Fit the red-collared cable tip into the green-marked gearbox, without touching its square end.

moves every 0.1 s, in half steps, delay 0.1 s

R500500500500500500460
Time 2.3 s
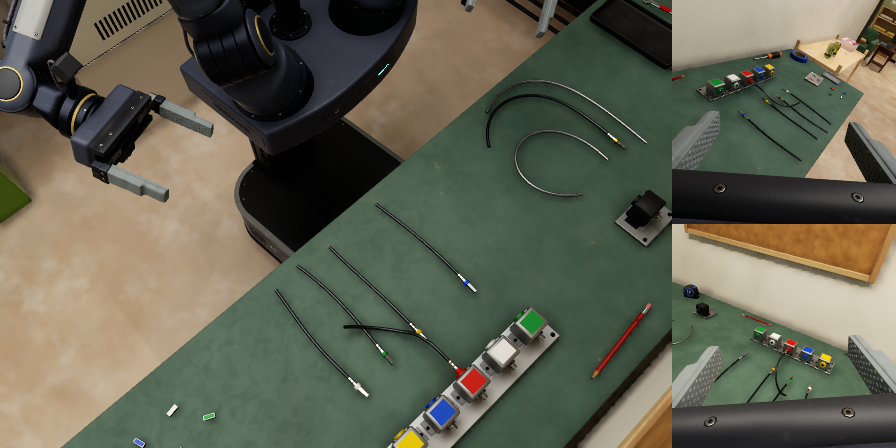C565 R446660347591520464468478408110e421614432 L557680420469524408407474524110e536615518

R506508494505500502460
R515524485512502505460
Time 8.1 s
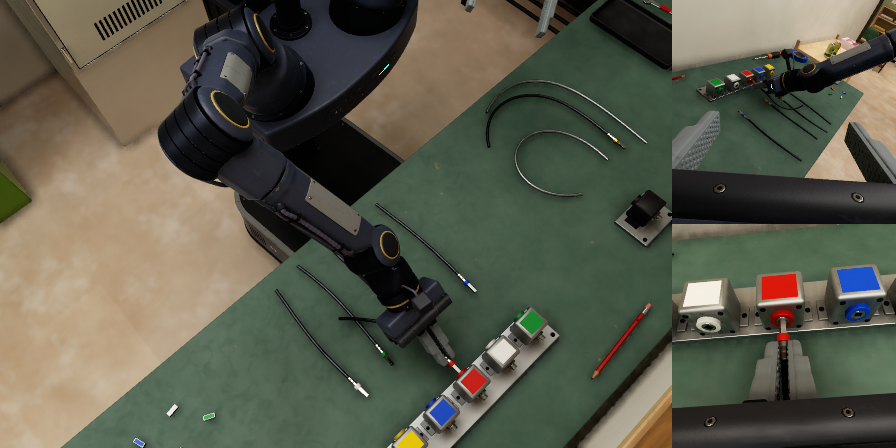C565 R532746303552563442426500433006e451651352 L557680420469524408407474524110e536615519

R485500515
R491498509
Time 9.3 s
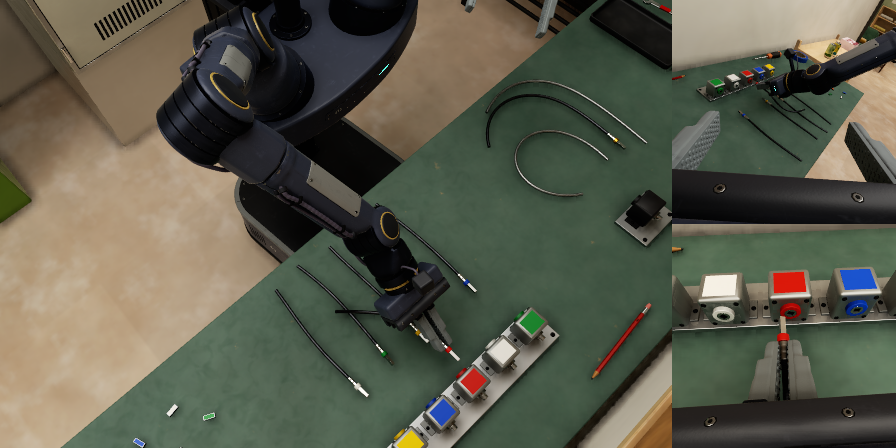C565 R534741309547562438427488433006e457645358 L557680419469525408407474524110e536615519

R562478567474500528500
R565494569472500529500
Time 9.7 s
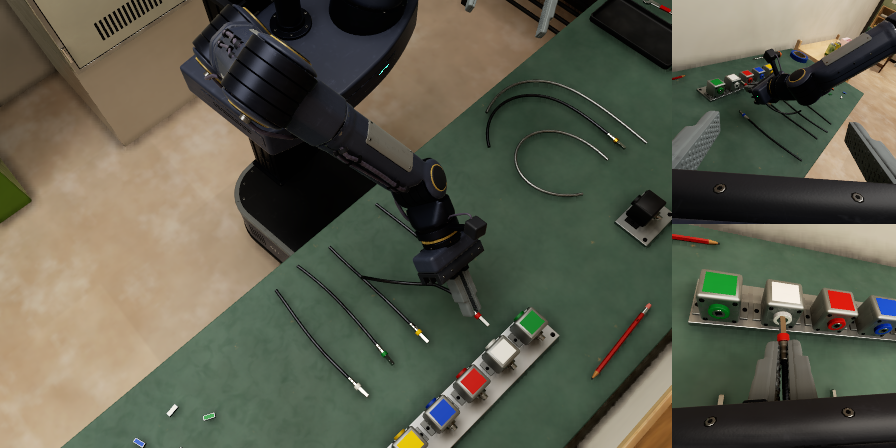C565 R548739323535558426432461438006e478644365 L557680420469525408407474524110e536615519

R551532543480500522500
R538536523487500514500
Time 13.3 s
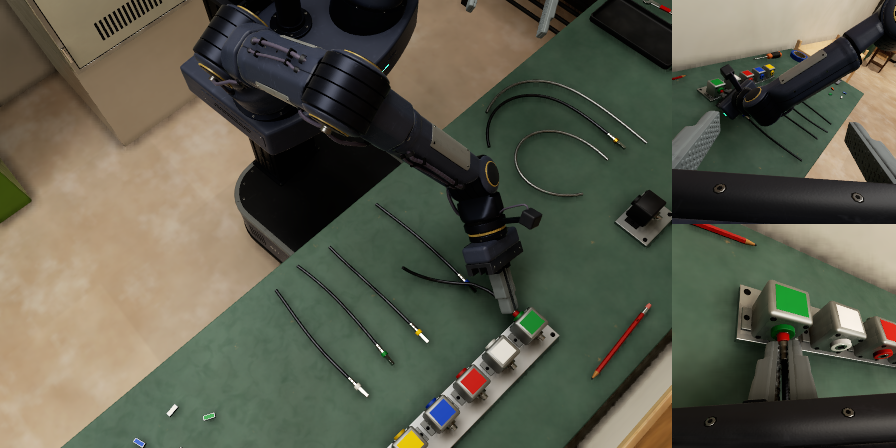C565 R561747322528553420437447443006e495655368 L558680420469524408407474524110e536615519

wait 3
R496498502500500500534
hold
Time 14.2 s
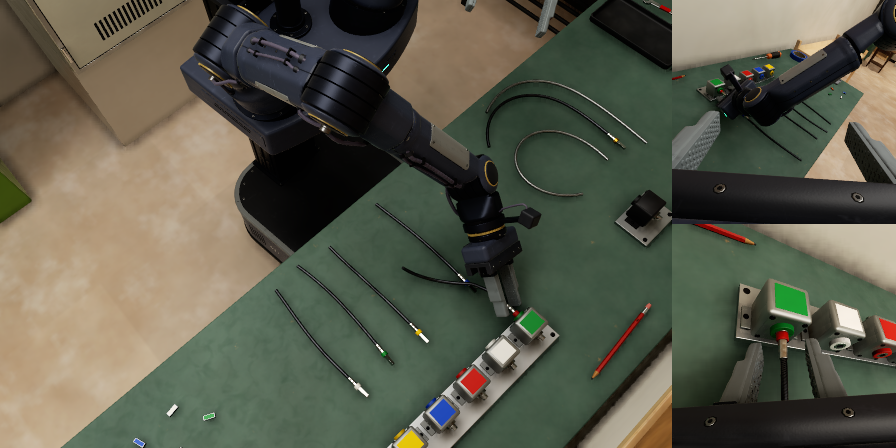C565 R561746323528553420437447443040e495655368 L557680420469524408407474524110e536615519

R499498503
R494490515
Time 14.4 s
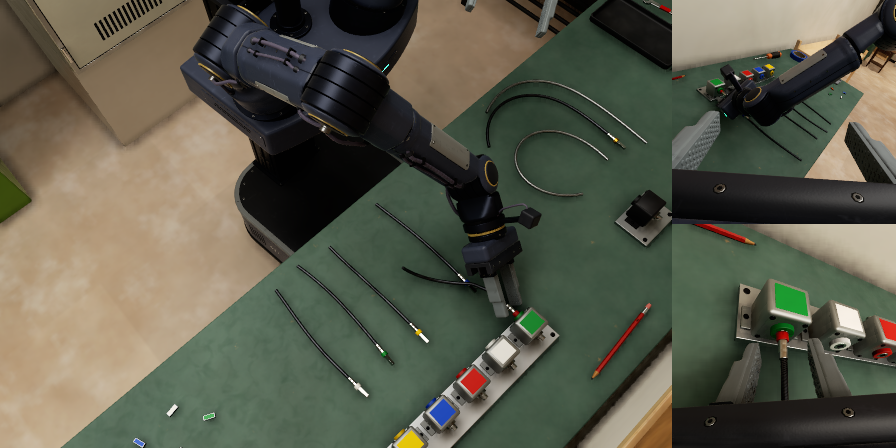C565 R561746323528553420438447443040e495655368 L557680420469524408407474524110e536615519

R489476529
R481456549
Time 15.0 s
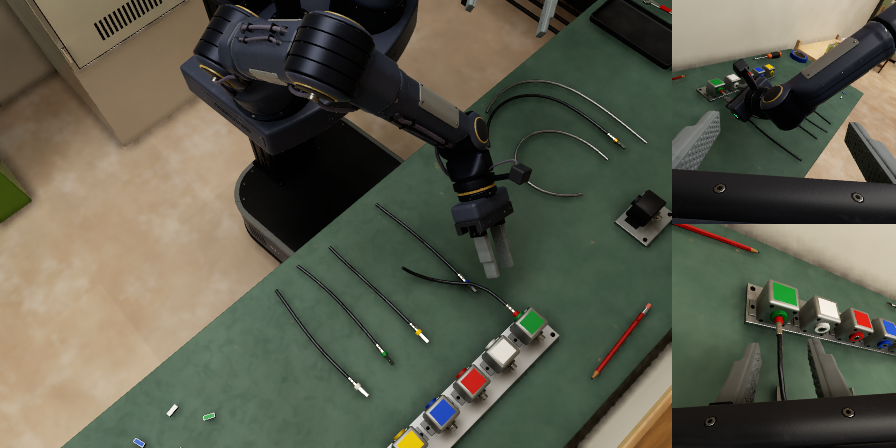C565 R556731339528553420438447443040e489641375 L557680420469524408407474524110e536615519

R488458532
R493478515
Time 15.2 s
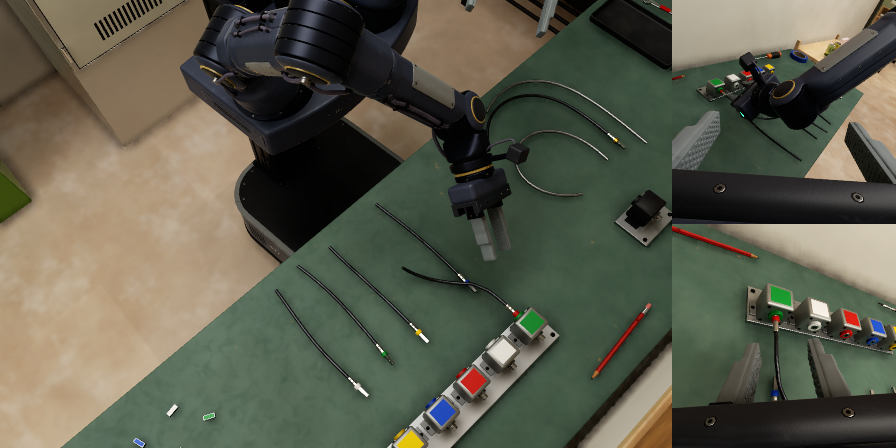C565 R554727342528553420438446443040e487638377 L557680420469524408407474524110e536615519

hold
hold
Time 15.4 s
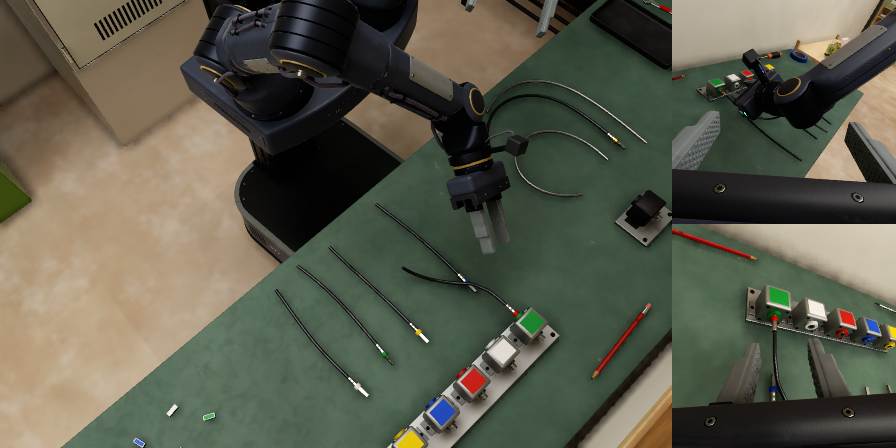C565 R554726343528553420438447443040e486637378 L557680420469524408407474524110e536615519

hold
hold
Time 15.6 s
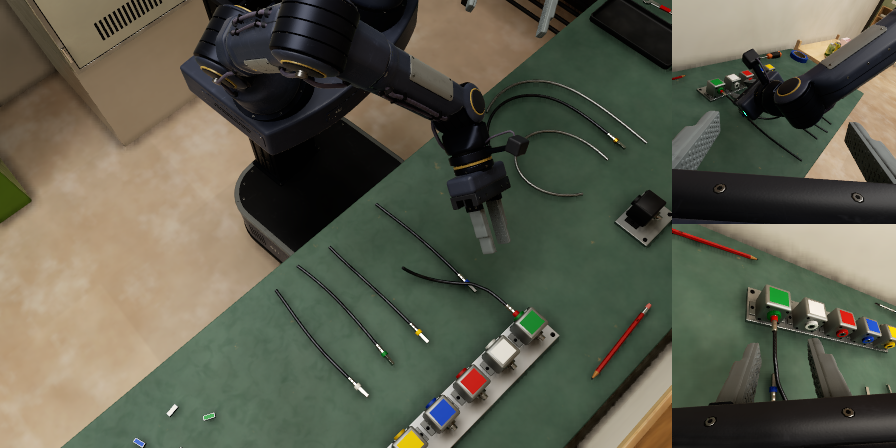C565 R554726343528553420438447443040e486637378 L557680420469524408407474524110e536615519

hold
hold
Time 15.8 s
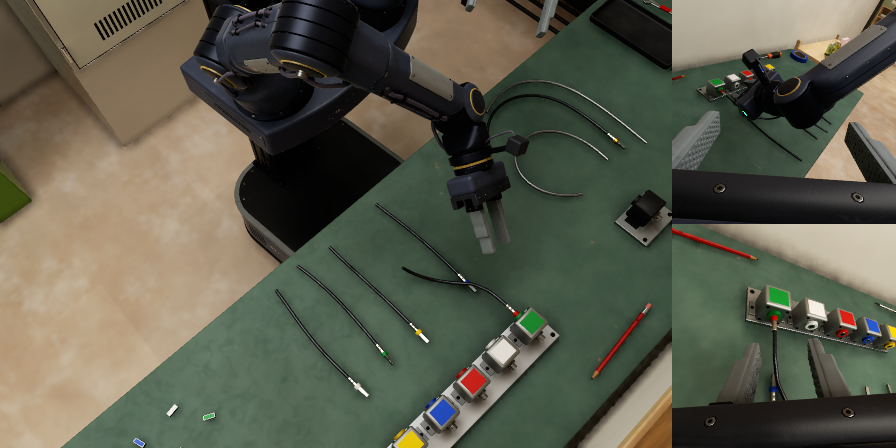C565 R554726343528553420438447443040e486637378 L557680420469524408407474524110e536615519

hold
hold
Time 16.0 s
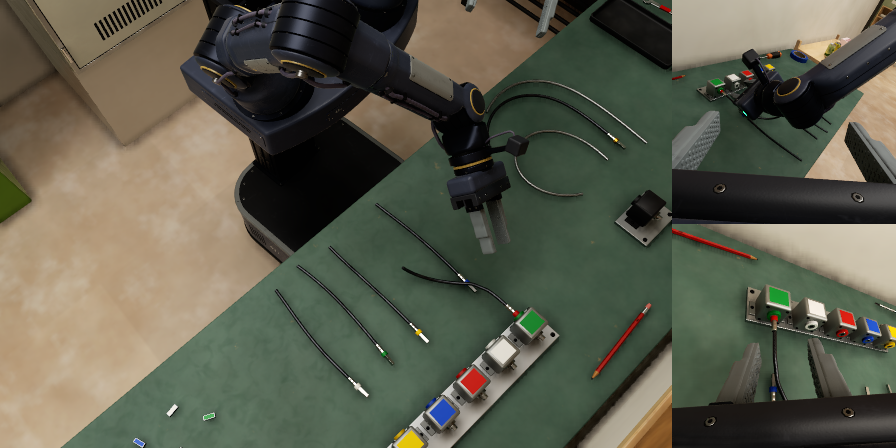C565 R554726343528553420438447443040e486637378 L557680420469524408407474524110e536615519

hold
hold
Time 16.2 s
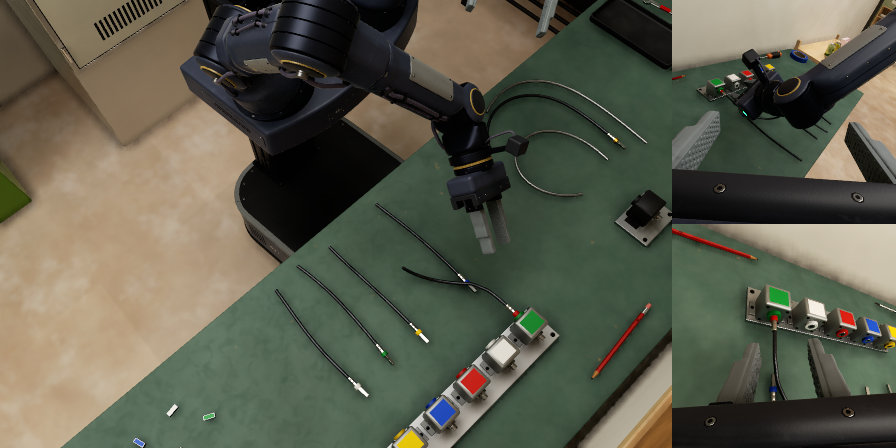C565 R554726343528553420438447443040e486637378 L557680420469524408407474524110e536615519

done
